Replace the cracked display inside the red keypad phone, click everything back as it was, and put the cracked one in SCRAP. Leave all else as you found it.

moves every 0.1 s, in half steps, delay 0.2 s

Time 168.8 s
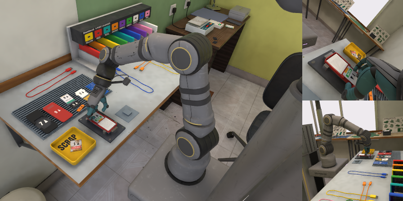C543 R469641376508600495443500418023t514514590i514564591m505536562e533560358

R500526500
R500530500
R501536501i499501502
Ri499502504
Ri499503506
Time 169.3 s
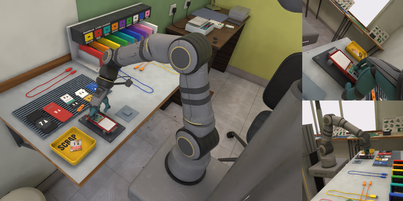C543 R469644376506600494443498418022t514514590i514562587m505537562e532561360

R502512504i498504508
R502496504i498504509
R502482504i498504509
R500476503i498505507
R499480501i498505504
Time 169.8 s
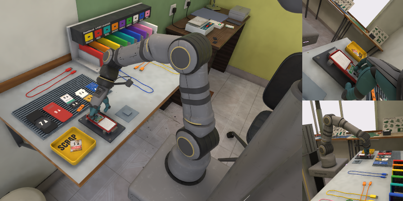C543 R470642377506600494443499418023t513514590i513564593m505537562e533561359

Ri500501500
Ri501498497
Ri501497496
hold
R500498503t500498500i500502498
R499490504t499495500i499505499
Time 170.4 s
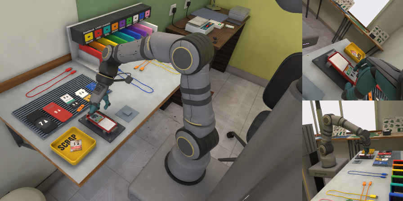C543 R470640377507600495443500418023t514514590i513564592m505537562e533560358

R493484510t499495501
R480484525
R463490542
R447496563
R434498577
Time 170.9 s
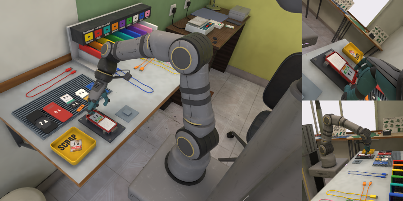C543 R467637380507600495443500418031t513509591i513569591m505537562e531561360

R427500585
R424500588501500501500
R427502588
R428502586
R440510570
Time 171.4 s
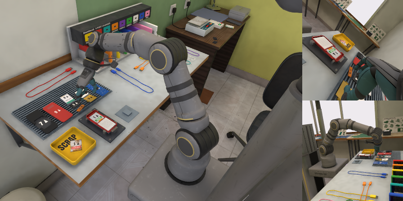C543 R452637398508600495444500417031t513509591i513569591m505537562e518575374

R454518553
R476524529
R491524513
R499516504
R501508501
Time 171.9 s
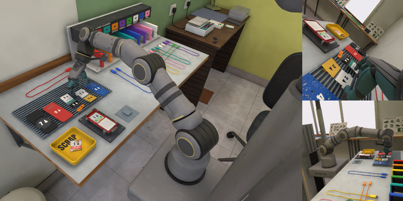C543 R443641408507600495444500417031t513509591i513569591m505537562e510591382

hold
hold
hold
R500508500500498500500
R499518499500496500500
R499520499
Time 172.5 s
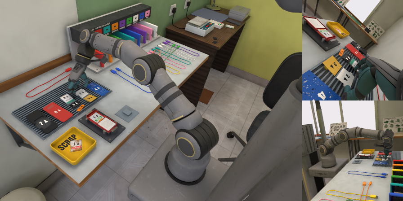C543 R443642408507600495444500417031t513509591i513569591m505537562e510591382

R500516500
hold
hold
hold
hold
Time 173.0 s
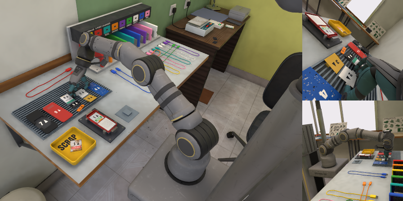C543 R443645408507600495445500416031t513509591i513569591m505537562e509592383

Rt501504499i501495500
hold
R500500500
Rt500505500i500495501
Ri500495500
Rt500502500i500499500
Ri500497499
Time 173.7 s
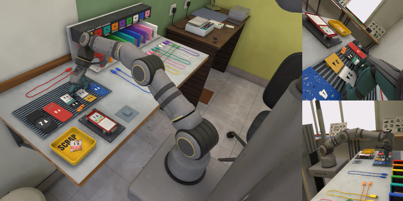C543 R442645408507600495445500417024t513513591i513564592m505537562e509592383

Rt500505499i501495498m500500497
Rt500507499i501493498
hold
R500498500t500508498i501492498m500500497
R500494500
R500488500m500500497
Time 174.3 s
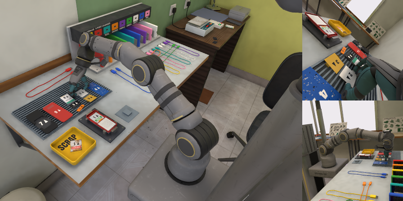C543 R442645408507600495445500417024t513513591i513564592m505537559e509592383

R501478501
R508470491499500499500m500500497
R519466474
R534472449497500497500
R548482427498500496500m500501498
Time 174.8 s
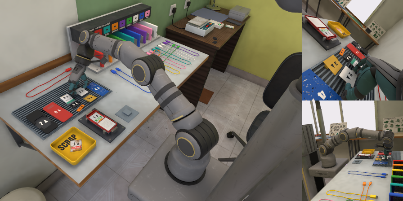C543 R443642408507600495445500417024t513514591i513564592m505537555e510589381

R558492412497502494500
R564498404497502494500
R566500403
R564500404496500496500
R558500412496500496500
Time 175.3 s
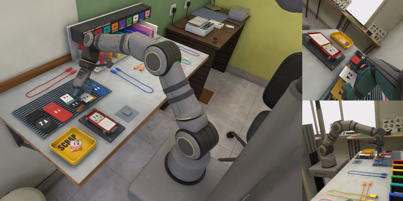C543 R454639391510599493444500417024t513514591i513564592m505538553e522570370

R548502427
R534506449498502496500
R519510471
R508510486497500497500
hold
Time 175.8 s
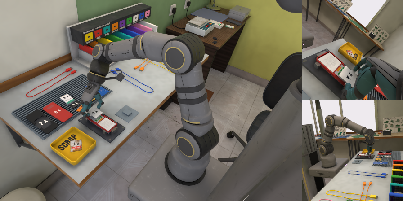C543 R465639374512599492443500418024t513514591i513564592m505538553e530562360

hold
R501498501500500500500
hold
hold
R499500501
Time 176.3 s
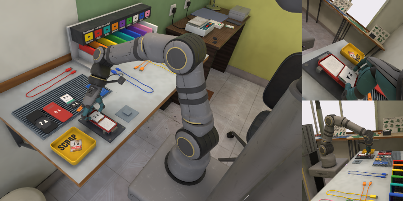C543 R465640373513599491444500417024t513514591i513564592m505538553e530562360

R499502501501500501500
R499506501504500504500
R499508501503500506500
R500510503
R500508503
hold
